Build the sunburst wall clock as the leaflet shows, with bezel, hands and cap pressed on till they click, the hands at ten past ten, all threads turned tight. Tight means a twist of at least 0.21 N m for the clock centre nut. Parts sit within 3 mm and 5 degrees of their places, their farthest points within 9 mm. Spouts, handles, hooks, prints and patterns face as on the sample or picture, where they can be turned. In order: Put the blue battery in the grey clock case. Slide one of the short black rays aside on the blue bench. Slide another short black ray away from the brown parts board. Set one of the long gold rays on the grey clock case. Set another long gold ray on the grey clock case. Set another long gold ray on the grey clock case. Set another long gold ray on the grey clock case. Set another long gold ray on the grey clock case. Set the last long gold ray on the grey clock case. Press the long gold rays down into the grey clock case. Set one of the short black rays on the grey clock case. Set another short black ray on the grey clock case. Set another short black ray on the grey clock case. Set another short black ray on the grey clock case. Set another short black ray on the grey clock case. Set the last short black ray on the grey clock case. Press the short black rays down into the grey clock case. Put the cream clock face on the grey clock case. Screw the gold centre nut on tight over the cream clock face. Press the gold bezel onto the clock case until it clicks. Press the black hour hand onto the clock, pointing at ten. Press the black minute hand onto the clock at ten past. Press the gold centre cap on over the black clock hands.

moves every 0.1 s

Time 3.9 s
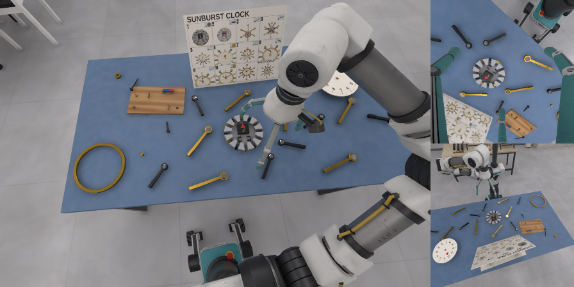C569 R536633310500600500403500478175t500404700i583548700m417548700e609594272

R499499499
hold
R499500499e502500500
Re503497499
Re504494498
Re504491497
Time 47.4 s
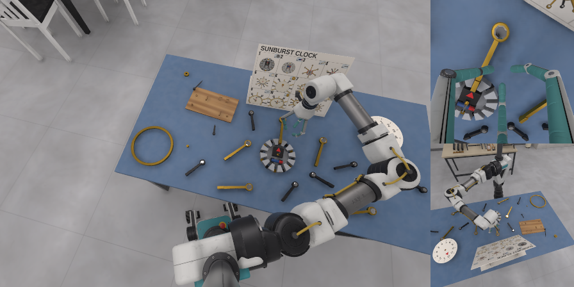C569 R595723355500600492596498471037t500475699i522513700m479512699e636654282

R566498455504508500500
R567498454504508499500e519506428
R562499457504508499500e513509433
R555499462504507499500
R540499471502505500500
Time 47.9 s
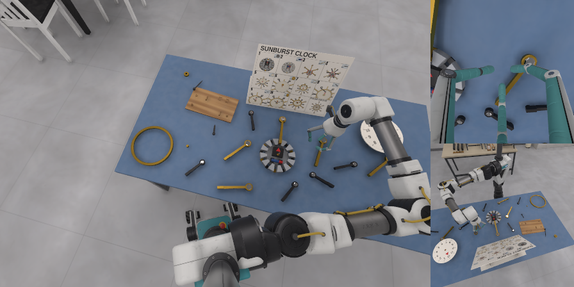C569 R621723339500600499592500460037t500475699i522513700m478512699e643657253

R527499481501503500500
R514498490
R506498495500501499500
hold
hold
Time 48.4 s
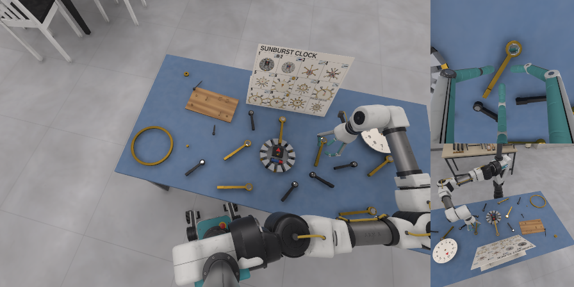C569 R628723334500600500590500457037t500475699i522513700m478512699e643657246

R499499499
hold
hold
hold
R498499500
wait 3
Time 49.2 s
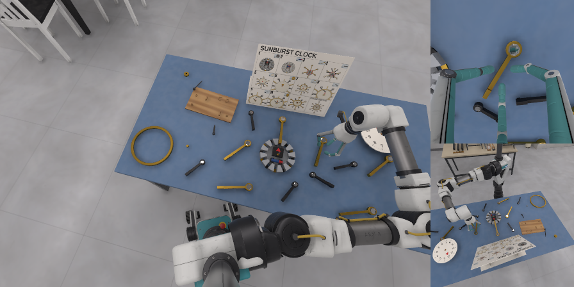C569 R628723334500600500590500457037t500475699i522513700m478512699e644657246

hold
R499505499
R499512499
R499519498
R500520499
R499518498
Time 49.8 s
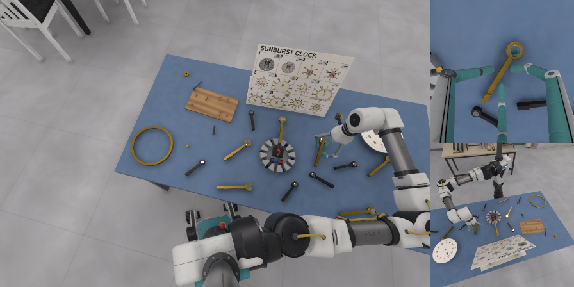C569 R628729334500600499590500457037t500475699i522513700m478512699e644657246

R499513499
R499508499
hold
hold
hold
Rt500504501i494496500m506497500
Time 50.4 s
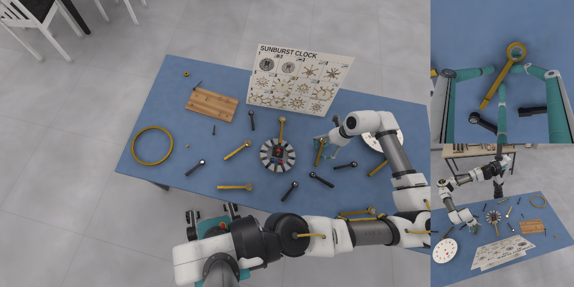C569 R628733334500600500590500457037t500475699i522513700m478512699e644657246

Rt500510498
Rt500511497m506497500
Rt500511497i498499500
Rt500508498
Rt500507499
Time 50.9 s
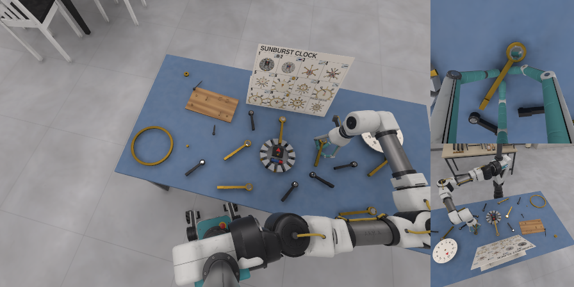C569 R628733334500600500590500457020t500488697i516509700m484509700e644657246

Rt500508499
Ri499498499m501497500
Ri498496498m501495499
Rt500505498i498494498m501493499
Ri498492498m502491498
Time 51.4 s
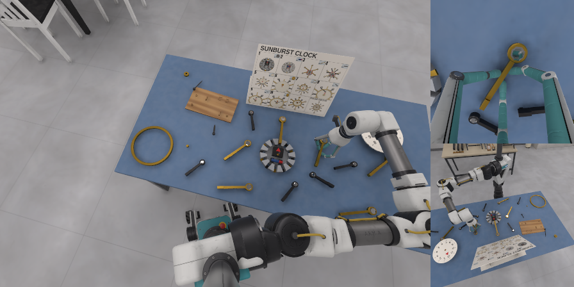C569 R628733334500600500590500457018t500491697i515511699m484511700e644657246

Ri498491499m502490498
hold
hold
R499493499
R499487499501501500500
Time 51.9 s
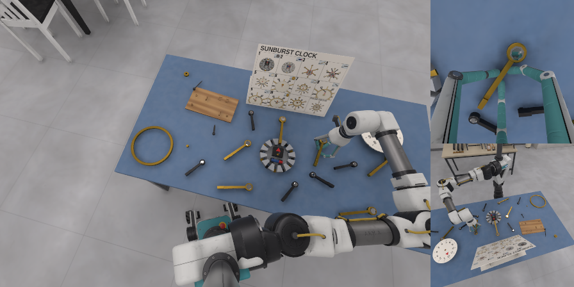C569 R628733334500600500590500457018t500489697i515508700m484507699e644657246

R496479499500504500500
R493476499499508501500
R486480501498517501500
R479487502497527502500e500502512
R471494503497538502500e499503516
